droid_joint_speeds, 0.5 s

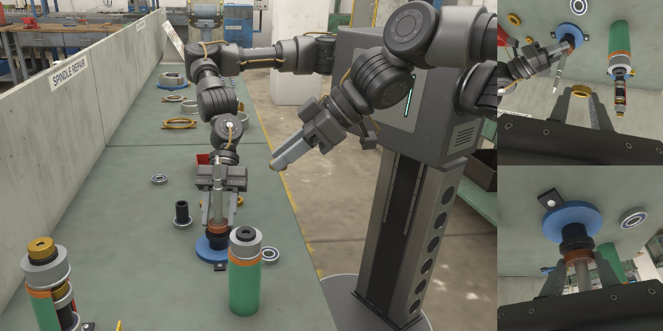R joints 89 27 -104 106 -31 -22 107, 592 -16 894, 44 58 -68, -78 63 3, 45. L joints 118 38 -100 128 -55 -14 142, 537 111 1079, 55 -45 -71, 63 78 0, 30. Torso joints 679. Base. Camera 909 569 1353, -50 -75 -44, -84 55 2

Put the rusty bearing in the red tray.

[0.06, -0.05, -0.04, 0.09, -0.12, -0.23, 0.00, 0.68, 0.01, -0.01, 0.00, 0.00, -0.01, 0.00, 0.01, 1.00, 0.000, 0.000, 0.000, 0.000]
